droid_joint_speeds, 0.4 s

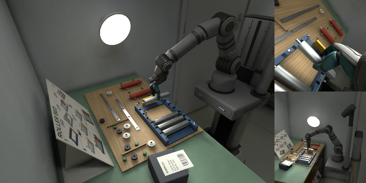R joints -7 23 -15 100 -12 56 90, 482 -71 110, 0 36 -93, 0 -93 -36, 14, tips 13 20 104, 12 56 105, 5 38 53. Torso joints 475. Base. Camera 902 542 647, -37 -74 -55, -88 47 -4

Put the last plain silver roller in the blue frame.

[-0.01, 0.21, 0.09, 0.09, 0.16, -0.27, 0.04, 0.99, 0.000, 0.000, 0.000, 0.000, 0.000, 0.000, 0.000, 0.000, 0.000, 0.000, 0.000, 0.000, 0.000]
